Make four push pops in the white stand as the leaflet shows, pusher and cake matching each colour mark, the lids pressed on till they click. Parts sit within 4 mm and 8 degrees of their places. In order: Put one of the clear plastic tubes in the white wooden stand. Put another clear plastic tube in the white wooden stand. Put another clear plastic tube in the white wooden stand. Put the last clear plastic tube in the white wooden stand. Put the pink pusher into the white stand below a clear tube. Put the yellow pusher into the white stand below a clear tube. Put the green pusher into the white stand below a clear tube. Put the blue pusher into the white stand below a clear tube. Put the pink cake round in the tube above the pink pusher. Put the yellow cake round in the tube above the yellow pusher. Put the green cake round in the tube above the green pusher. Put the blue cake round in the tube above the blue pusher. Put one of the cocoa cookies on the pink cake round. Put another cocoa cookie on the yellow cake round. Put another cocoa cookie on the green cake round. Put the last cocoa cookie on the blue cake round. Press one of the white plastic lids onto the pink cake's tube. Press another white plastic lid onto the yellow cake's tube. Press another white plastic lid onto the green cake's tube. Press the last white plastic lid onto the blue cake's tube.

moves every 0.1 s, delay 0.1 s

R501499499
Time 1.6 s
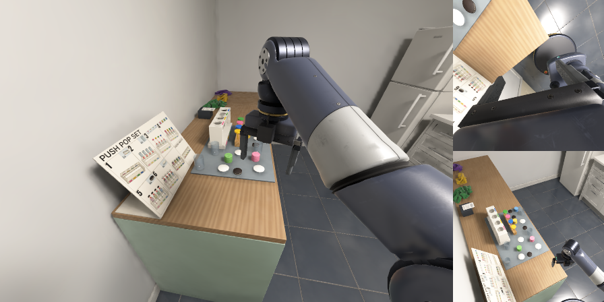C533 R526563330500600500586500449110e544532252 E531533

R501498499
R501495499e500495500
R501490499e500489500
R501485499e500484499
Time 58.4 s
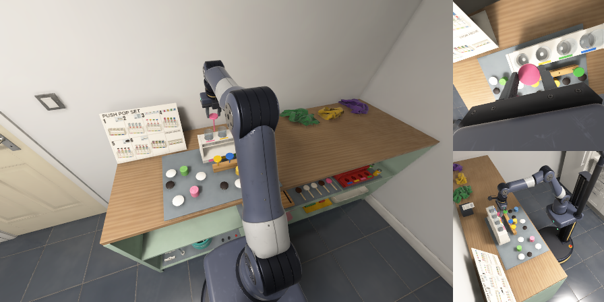C546 R481607418493597525596500529045e510546323 E483546

R488531504
R498534501
R501529500
R501520499
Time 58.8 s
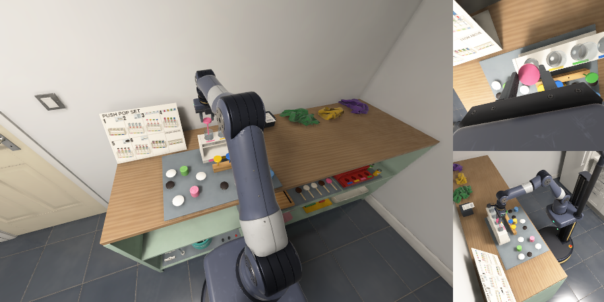C546 R476621420492597525596500529045e508549326 E483546

R501510499
hold
hold
hold
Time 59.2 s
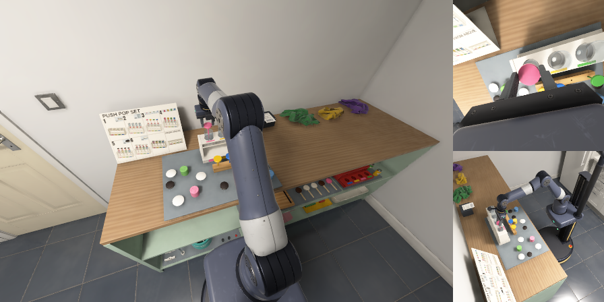C546 R476625420492597525596500530045e508550327 E483546

R501505499
R501512499
R501515499
R501514499
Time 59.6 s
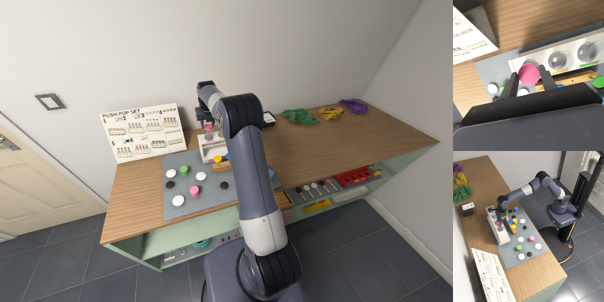C546 R476629420492597525596500530045e508551328 E483546

R501513499
R501511500500500500515
R501506500
hold
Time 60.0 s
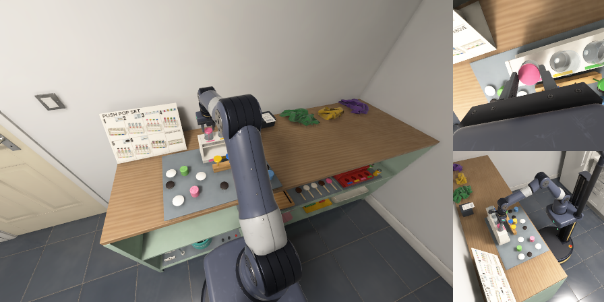C546 R476634420492597525596500530054e507552329 E483546

R501499498
hold
hold
R502492495
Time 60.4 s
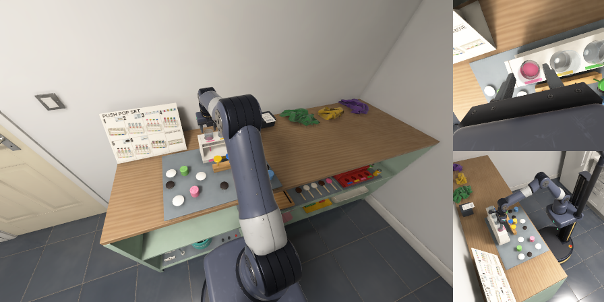C546 R476634420492597525596500530060e507552329 E483546

R505486489
R511491476
R516503464
R518514460
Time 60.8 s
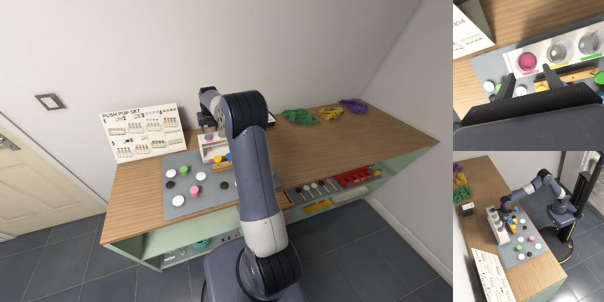C546 R480632410492597525596500530060e511544321 E483546

R518520462
R516526465
R514529468
R511530476
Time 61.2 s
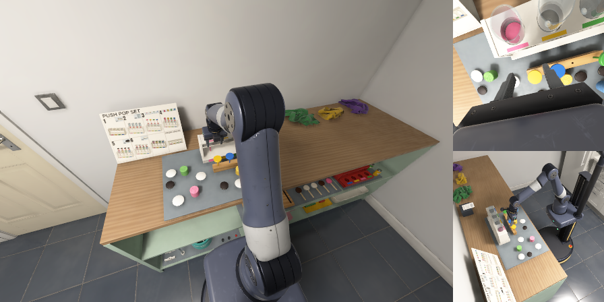C546 R487643395492597525595500530060e514539314 E483546

R508529484
R504523493
R501516498
R500508499
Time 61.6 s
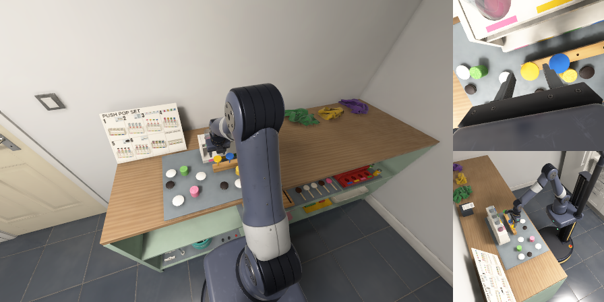C546 R489653391492597525596500530060e513540316 E483546

hold
hold
hold
R501506500
R501512500
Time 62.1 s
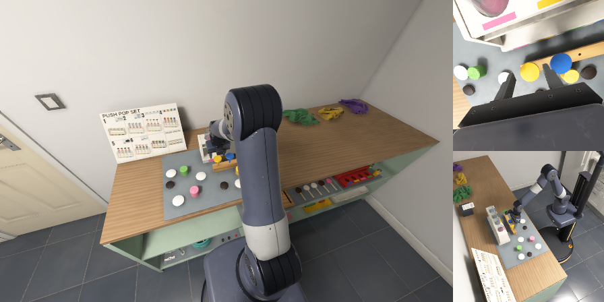C546 R489654391492597525596500530060e513541317 E483546

R501513500
R501509499
R501505499
hold
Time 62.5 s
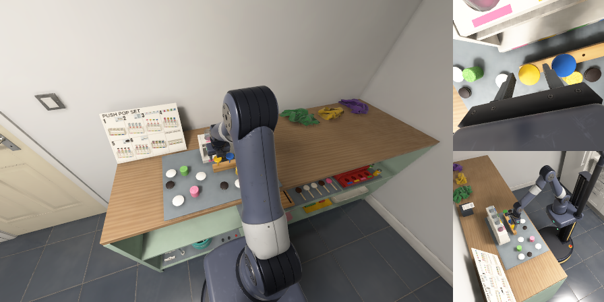C546 R489659391492597525596500530060e512543319 E483546

hold
R500499499501501500481
hold
R501499500500500500500
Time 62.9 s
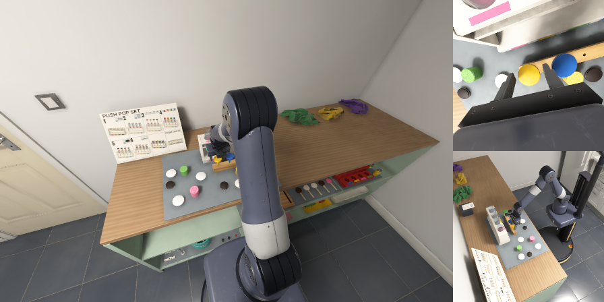C546 R489660391492596525596500529054e512543319 E483546

hold
hold
hold
hold
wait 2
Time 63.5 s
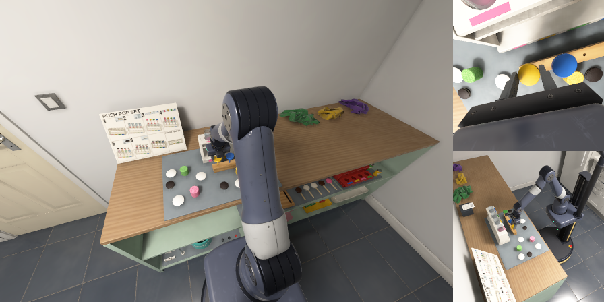C546 R489659391492597525596500529044e512543319 E483546

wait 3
R501489500
R501478500
R501469499
R501463500
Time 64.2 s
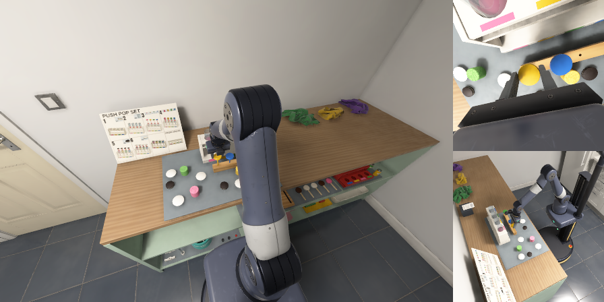C546 R489651391492596525596500529044e513540315 E483546

R502458505
R504455512
R504456519
R505457524
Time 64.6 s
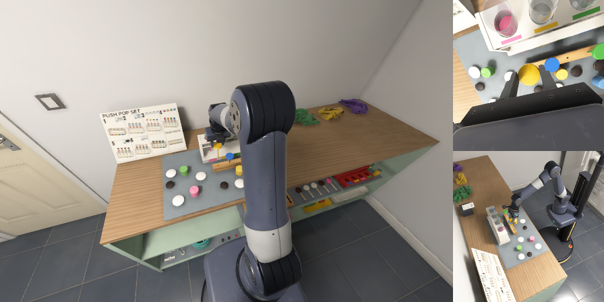C546 R490633397492596525596500529044e516536310 E483546

R506459527
R506462529
R507464532
R508466535
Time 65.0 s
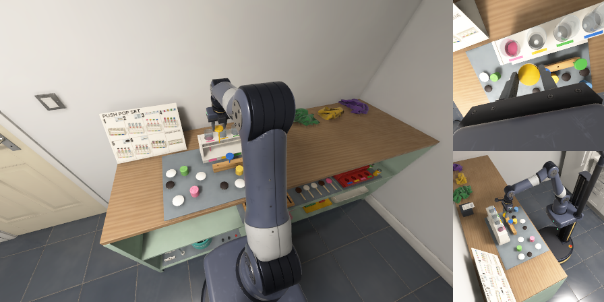C546 R492615410492597525596500529044e517539315 E483546

R507472538
R507480538
R505502527
R503524513
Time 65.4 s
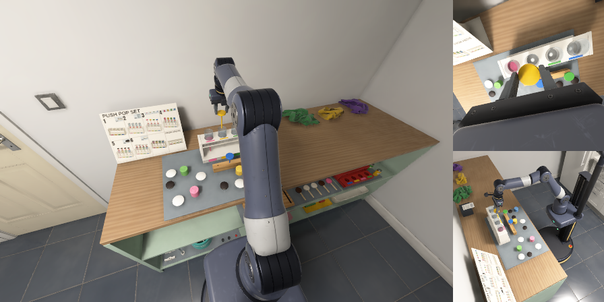C546 R495609425492597524596500529044e516548327 E483546

R502534504
R501533500
R500526499
R500517499
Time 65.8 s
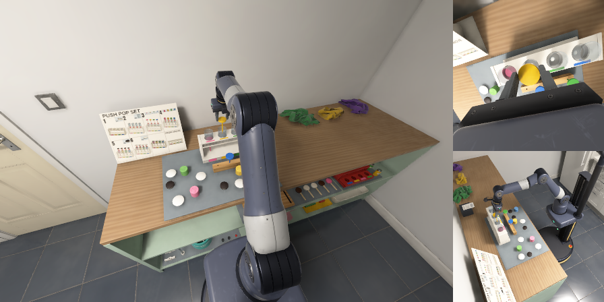C546 R495622426492597525596500529044e516550329 E483546

R501508499
R501502499
hold
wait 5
R500505498
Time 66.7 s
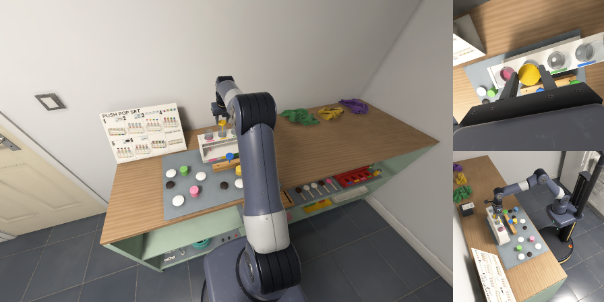C546 R495625426492597525596500529044e516550330 E483546

R500511499
R500514499
R501514499
R501513499
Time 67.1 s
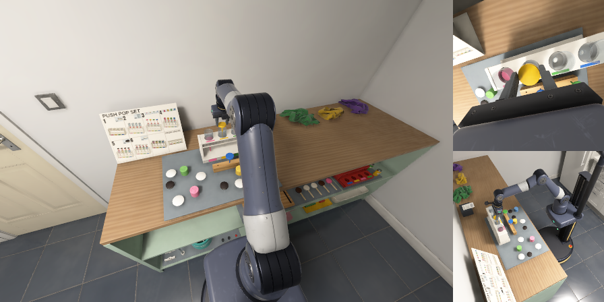C546 R495630426492597525596500529044e516551331 E483546

R501511499500500500515
R501507499
hold
hold
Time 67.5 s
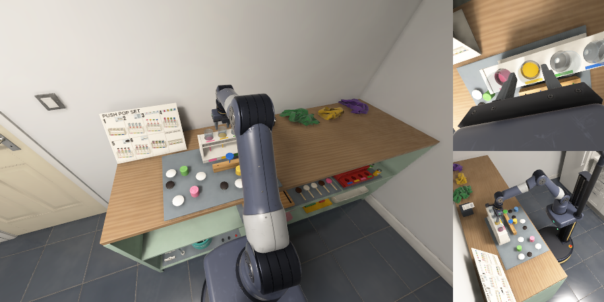C546 R495634426493597525596500529059e516552332 E483546

hold
hold
R506491496
R513485493
R527490487
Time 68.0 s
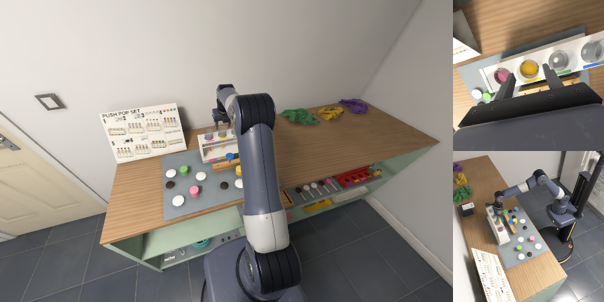C546 R498631425493597525596500529059e517550330 E483546

R539500482
R545506480
R544511480
R543516480
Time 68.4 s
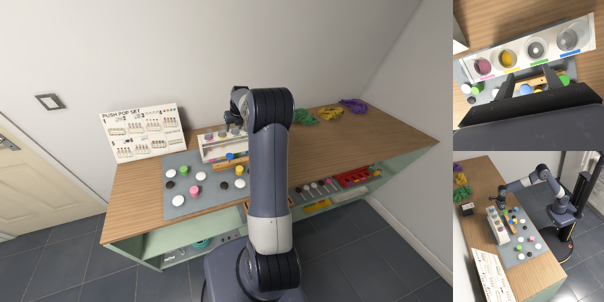C546 R515633417492596525596500529059e525544324 E483546

R543519481
R541521482
R538525483
R530527486
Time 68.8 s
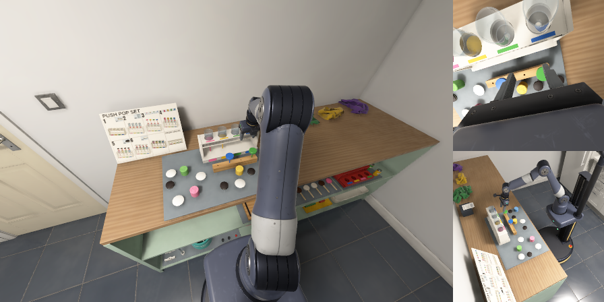C546 R533643409492597525596500529059e532543322 E483546

R521527490
R512523494
R504516498
R500508499
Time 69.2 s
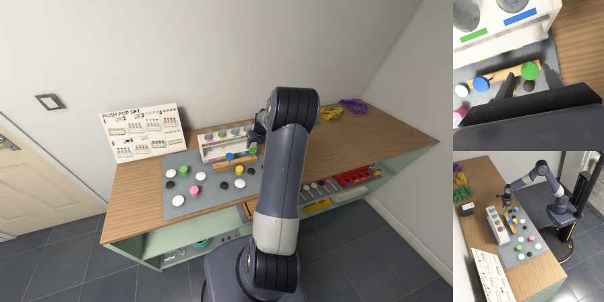C546 R539653406492597525596500529059e535545325 E483546

hold
R500499499
hold
R500500500
R500506500
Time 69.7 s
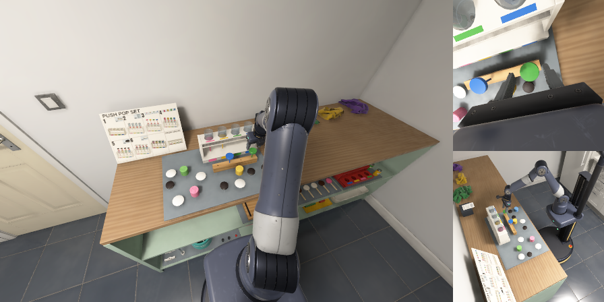C546 R539654406492597525596500529059e535545325 E483546

R500512500
R500513500
R500510499
R500505499
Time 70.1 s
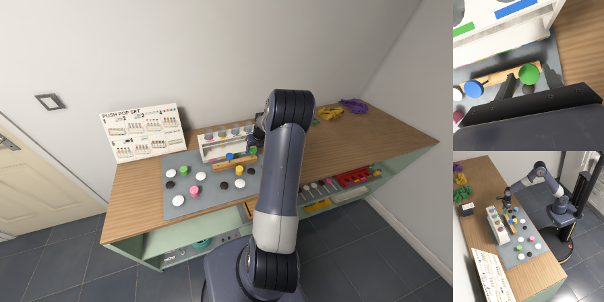C546 R539659407492597525596500529059e535547327 E483546

hold
hold
R500500499500499500482
hold
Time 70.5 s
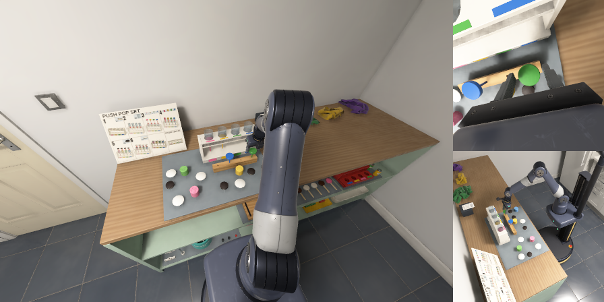C546 R539660407492597525596500529053e535548328 E483546

hold
R501499499
hold
hold
R500488499
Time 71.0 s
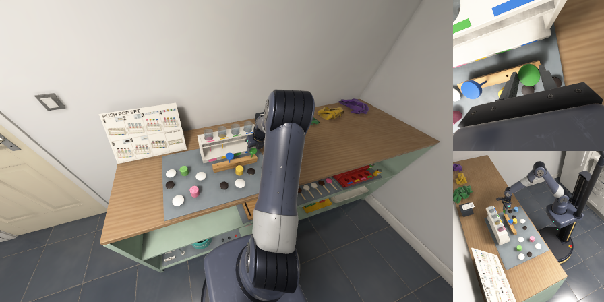C546 R539660407492597525595500530045e536548328 E483546

R500477499
R500468499
R499464500
R495458504
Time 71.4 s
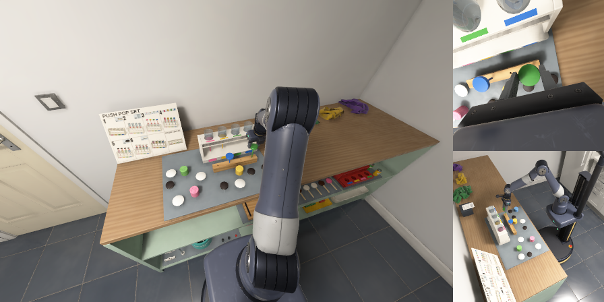C546 R538647407492597525595500530045e535543322 E483546

R491455508
R487456512
R483457516
R480460519
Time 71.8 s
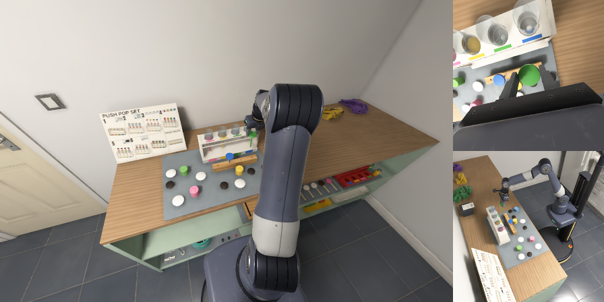C546 R533628412492597525595500530045e532541319 E483546

R478461521
R476464523
R475466524
R473471527
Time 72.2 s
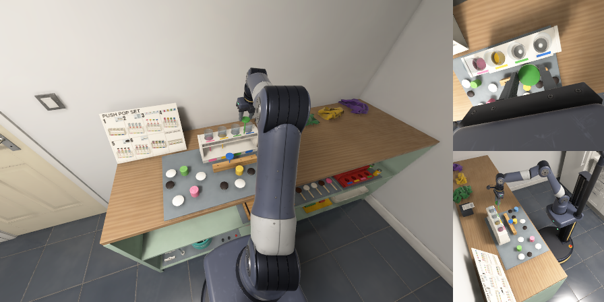C546 R523612423492597524596500530045e528544324 E483546

R473480527
R480503519
R491525509
R498533503
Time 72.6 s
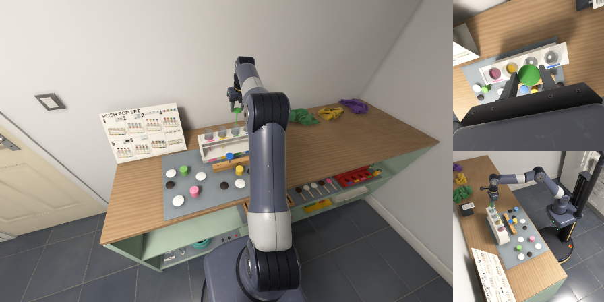C546 R514612431492597524596500530045e524552332 E483546

R500532500
R500525499
R500517499
R501508499
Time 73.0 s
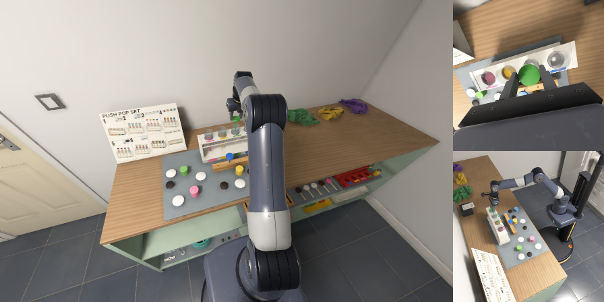C546 R514624432492597525595500530045e524553333 E483546

hold
hold
R500499499
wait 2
R501505499
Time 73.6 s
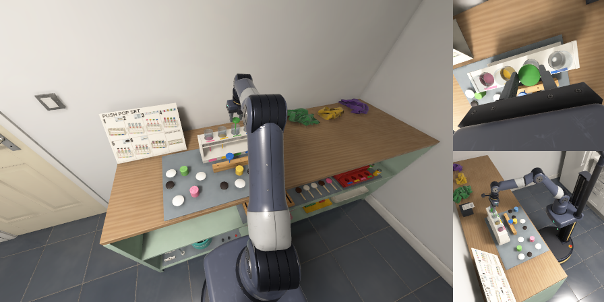C546 R514625432492597525595500530045e524553334 E483546

R501511500
R500515500
R500514499
R500514499
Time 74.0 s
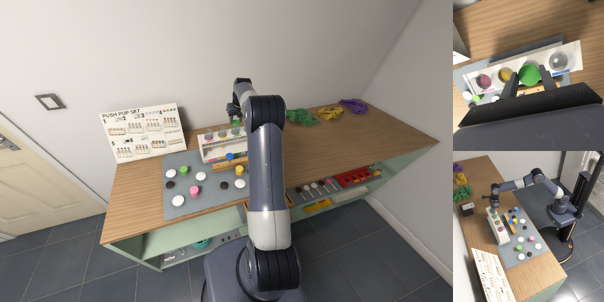C546 R514631432492597525595500530045e524554335 E483546

R501512499501500500515
R501507499
hold
hold
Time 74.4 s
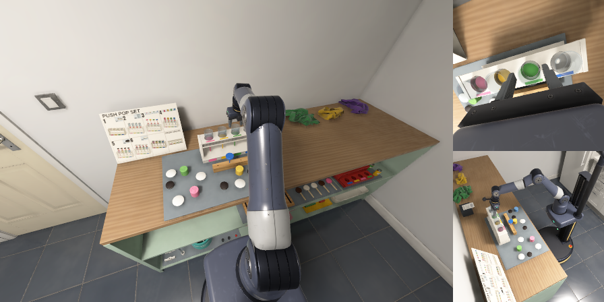C546 R514634432492596525595500530060e524555335 E483546

hold
hold
R499491493
R497485485
R494492471502500501500
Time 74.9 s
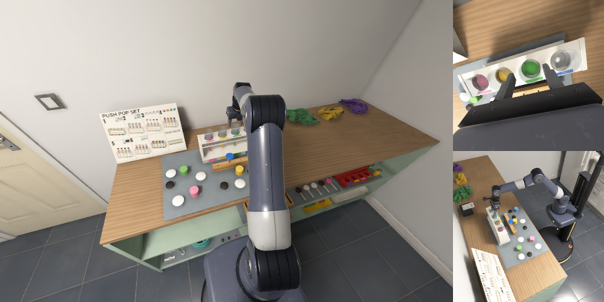C546 R513631429492596526595500530060e524552332 E483546

R491504459504500501500
R489512453505500501500
R489519454505500502500
R491525457504500502500
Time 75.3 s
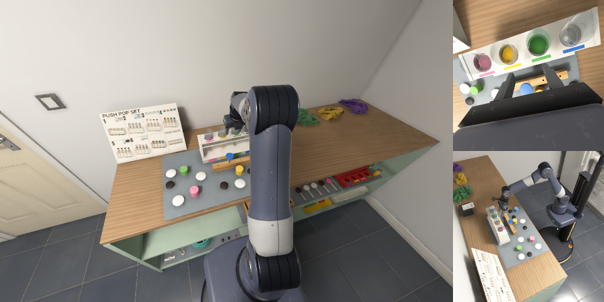C546 R509636411490594532595500530060e523540318 E483546

R492528461504500502500
R493530469503500501500
R496530479502500501500
R498525489
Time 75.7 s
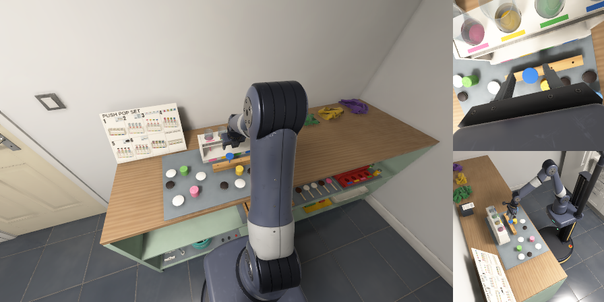C546 R506649397489592537596500530060e522537313 E483546

R500518496
R500509499500500500500
hold
hold
